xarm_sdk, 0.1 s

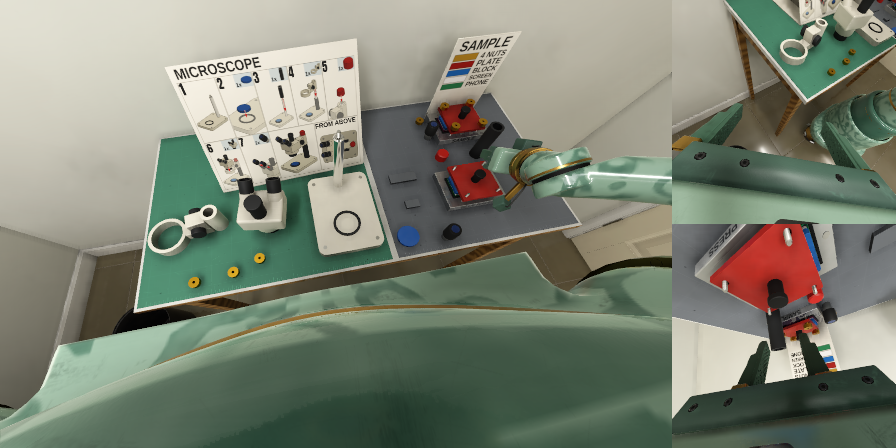R 414 -462 132, 70 -28 -66, 37 93 0, 42. L 199 594 147, 53 -53 -66, -71 -71 -1, 110. Base. Camera 117 -7 576, 40 -8 -91, -19 -98 0
right.set_servo_cartesian([414.2, -462.2, 131.6, 179.7, 49.0, 158.2])
right.set_gripper_position(323)
left.set_servo_cartesian([199.0, 593.5, 146.9, -179.4, -48.5, -45.3])
left.set_gripper_position(850)
base.move(0.0, 0.0, 0.0)

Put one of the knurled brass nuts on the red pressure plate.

right.set_servo_cartesian([416.7, -465.0, 128.6, 179.5, 48.8, 158.1])
left.set_servo_cartesian([201.7, 590.7, 148.1, -179.4, -48.2, -45.4])
base.move(22.1, -24.2, 0.2)
